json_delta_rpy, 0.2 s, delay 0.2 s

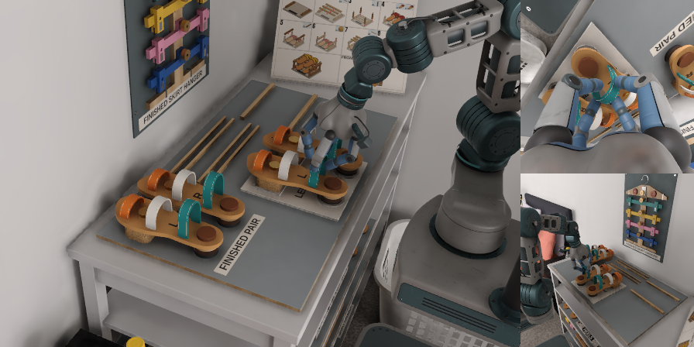R 396 15 120, 27 2 -96, 96 6 27, 26, tips 0 -22 157, 29 0 159, 0 23 158, -30 0 160. Base. Camera 37 1078 876, 34 -73 -59, -88 -47 6

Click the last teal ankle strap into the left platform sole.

{"arm": {"position": {"x": 0.2, "y": -0.3, "z": 2.6}, "index": {"index_x": -4.8, "index_y": 0.0, "index_z": -5.3}, "ring": {"ring_x": 2.8, "ring_y": 0.0, "ring_z": -4.5}}}
